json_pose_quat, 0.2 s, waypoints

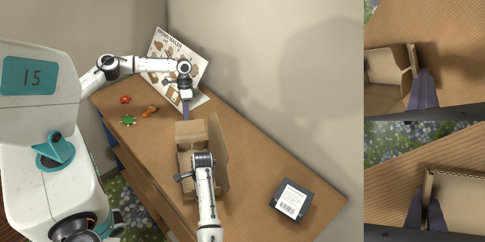R 454 -137 16, 1 0 -100, 36 93 0, 9. L 570 166 96, -15 -38 -91, 33 85 -41, 0. Base. Camera 180 -496 979, 32 58 -75, 87 -49 0
{"right": {"position": [0.454, -0.137, 0.016], "rotation": [0.003, 0.182, 0.983, 0.001], "gripper": 0.009}, "left": {"position": [0.570, 0.166, 0.096], "rotation": [0.041, -0.180, -0.961, 0.207], "gripper": 0.000}, "base": [0.000, 0.000, 0.000]}

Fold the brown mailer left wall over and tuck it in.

{"right": {"rotation": [0.002, 0.183, 0.983, 0.001], "gripper": 0.007}, "left": {"position": [0.563, 0.149, 0.108], "rotation": [0.043, -0.179, -0.960, 0.212], "gripper": 0.040}}
